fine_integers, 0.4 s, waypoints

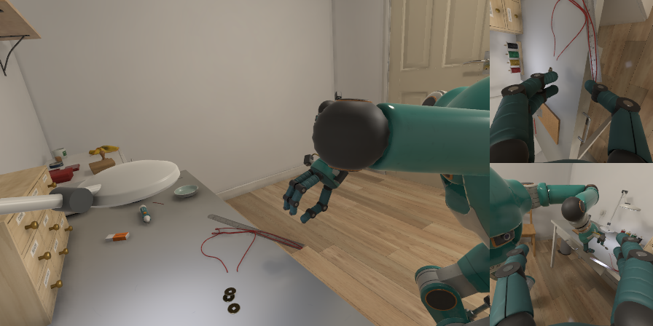R 393 -109 218, -17 98 -7, 95 18 24, 126, tips 0 -75 146, 12 74 147, -12 74 147. L 498 173 88, 59 45 -67, -44 -52 -73, 39, tips 0 29 146, 12 -28 146, -12 -28 147. Camera 418 726 395, 31 -90 -30, -95 -29 -13
39329,-10880,21780,-9782,-15082,-12282,12610,0,-7487,14559,1151,7361,14675,-1151,7361,14675,49783,17288,8766,-21975,8877,-5404,3945,0,2888,14557,1151,-2780,14642,-1151,-2754,14663

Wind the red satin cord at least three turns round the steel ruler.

39327,-10917,21846,-9779,-15079,-12292,12610,0,-7487,14559,1152,7360,14675,-1151,7360,14675,48440,12883,4460,-19207,7154,-4632,3949,0,2902,14590,1151,-2764,14672,-1151,-2742,14695
